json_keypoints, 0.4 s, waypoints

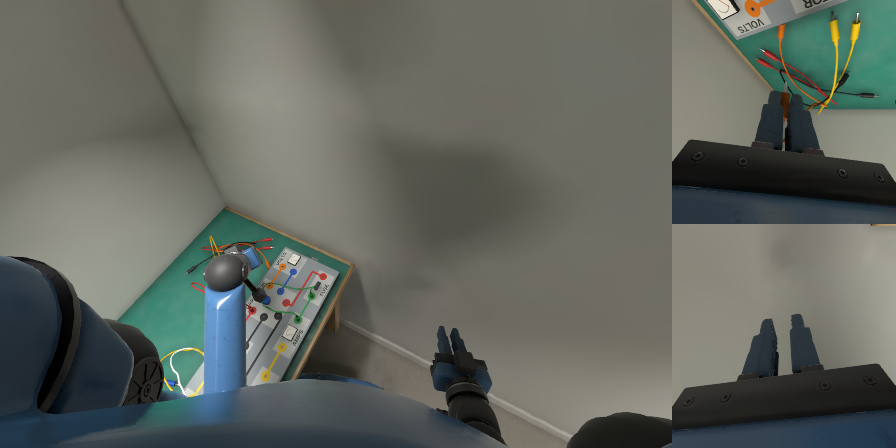R 284 -216 215, 87 0 -49, 0 100 0, 18. L 409 312 184, 53 22 -82, -57 81 -15, 10. Base. Camera 102 11 861, 57 9 -82, 16 -99 0
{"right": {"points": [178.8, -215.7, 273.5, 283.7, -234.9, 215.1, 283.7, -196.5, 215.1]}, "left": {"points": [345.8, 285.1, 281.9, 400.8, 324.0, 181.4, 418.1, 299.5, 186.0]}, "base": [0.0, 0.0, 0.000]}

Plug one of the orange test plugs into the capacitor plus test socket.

{"right": {"points": [179.2, -215.6, 273.8, 284.1, -234.8, 215.4, 284.1, -196.4, 215.4]}, "left": {"points": [305.0, 231.2, 201.8, 376.9, 279.3, 118.0, 386.6, 261.3, 118.5]}, "base": [-0.8, 0.1, 0.000]}
